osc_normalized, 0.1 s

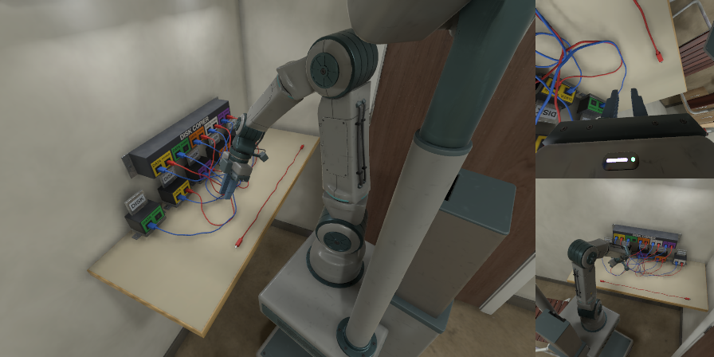R 421 75 136, 13 48 -87, -96 26 0, 22. Base. Camera -93 442 676, 52 -58 -62, -77 -64 -4

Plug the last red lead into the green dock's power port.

[-0.079, 0.029, -0.049, -0.007, -0.005, 0.104, 0.60, 0.000, 0.000, 0.000]
